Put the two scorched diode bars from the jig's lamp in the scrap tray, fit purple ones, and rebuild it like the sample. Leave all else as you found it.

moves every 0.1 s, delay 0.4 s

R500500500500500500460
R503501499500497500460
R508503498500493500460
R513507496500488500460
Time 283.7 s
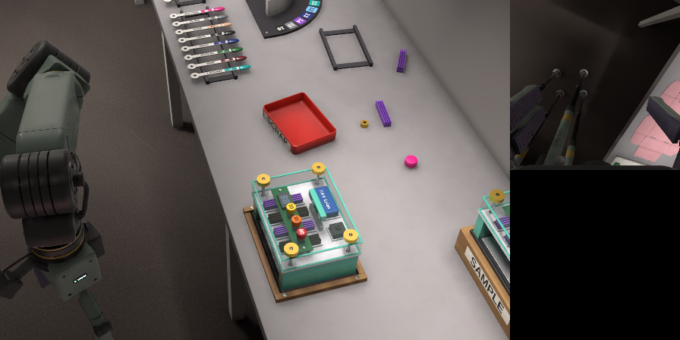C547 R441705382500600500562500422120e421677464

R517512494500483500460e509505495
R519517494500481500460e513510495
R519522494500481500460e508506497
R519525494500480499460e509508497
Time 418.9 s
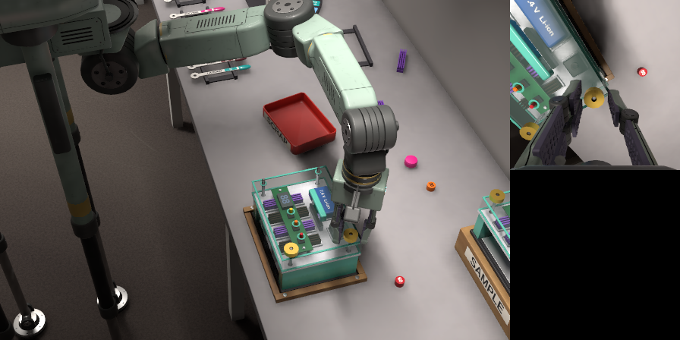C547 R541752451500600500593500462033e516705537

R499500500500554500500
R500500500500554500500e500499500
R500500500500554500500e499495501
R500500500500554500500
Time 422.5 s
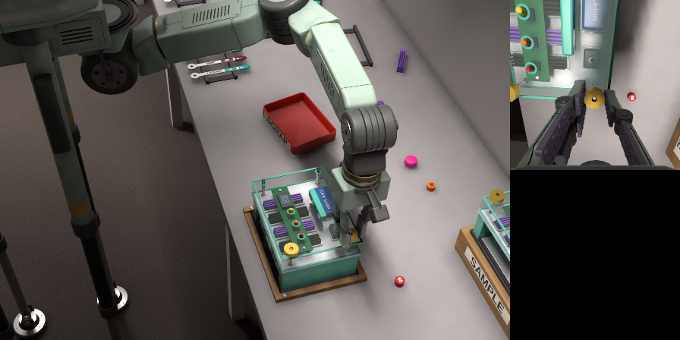C547 R541752452500600500591500542023e514698538

R501500500500446500500e502504500
R501500500500446499500
R500500499500445499500e500500500
R501500499500446500500e501504500
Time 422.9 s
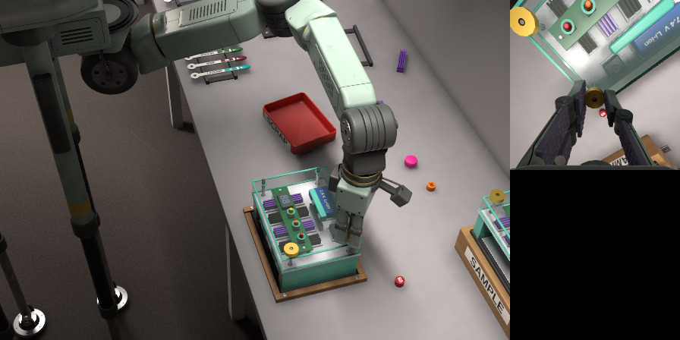C547 R541752452500600500532500595023e513693538

R501500499500446500500
R501500499500446500500
R501500499500450500500
R501500500500467500500
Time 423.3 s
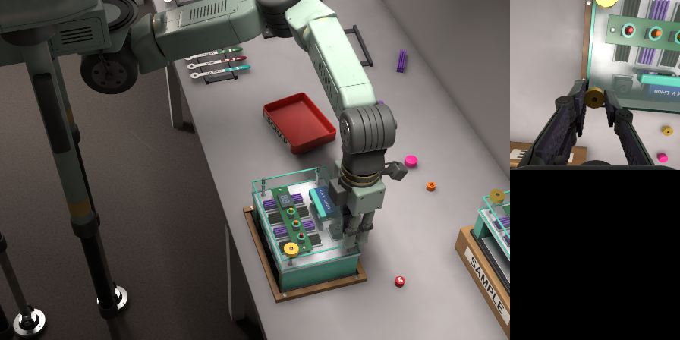C547 R540752452500600500464500593023e513694538

hold
hold
hold
R501500500500500500510
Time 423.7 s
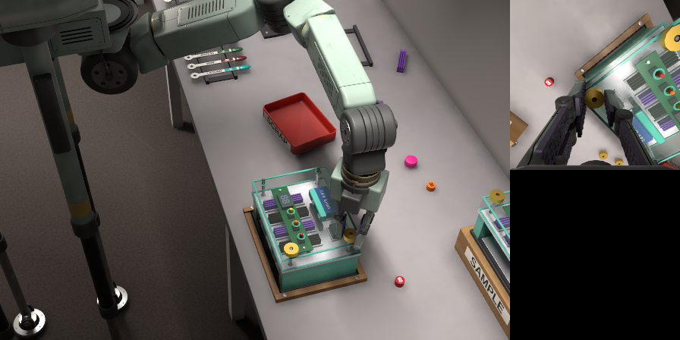C547 R540752452500600500406500535023e512691537

hold
hold
hold
R499500500500513500500
R500500500500534500500
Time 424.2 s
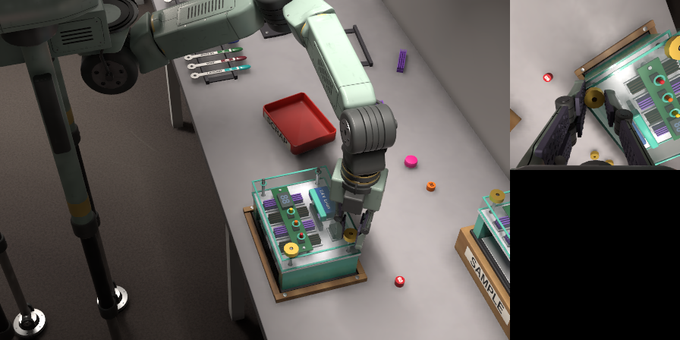C547 R540752452500600500405500531024e512690537

R500500500500549500500
R500500500500553500500
R500500500500553500500
R500500500500554500500
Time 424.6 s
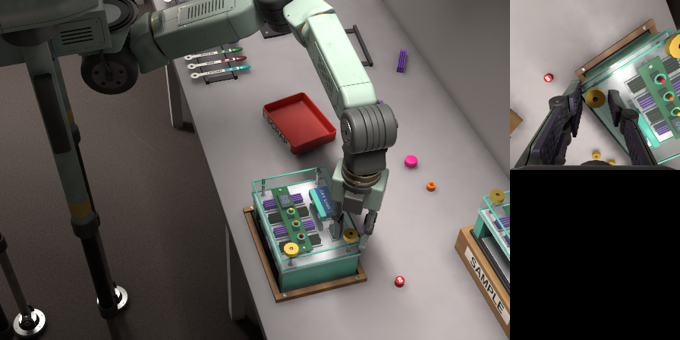C547 R541752452500600500407500537033e512691537

R501500500500553499500
R501500500500554499500
R500500500500554500500
R500500500500554500500
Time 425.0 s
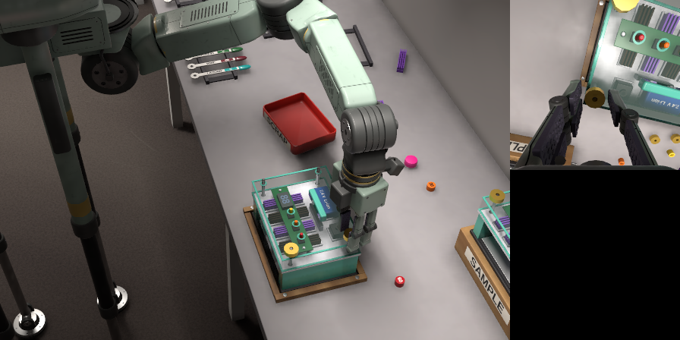C547 R541752452500600500458500591033e514695538

R500500500500554500500
R500500500500555500500
R500500500500553500500
R500500500500554500500
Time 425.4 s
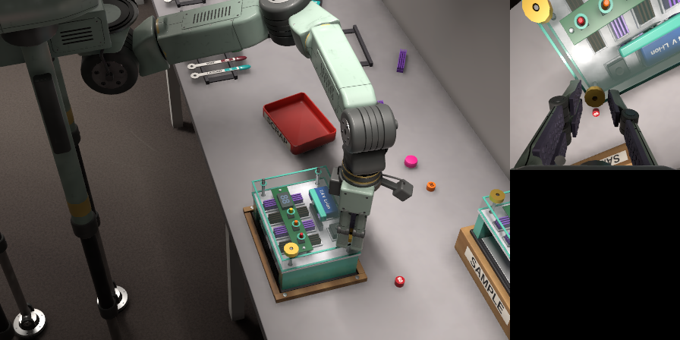C547 R541752452500600500535500594033e515699538

R500501499500554500500
R500500499500555500500
R500500500500554500500e502509499
R500500500500553500500
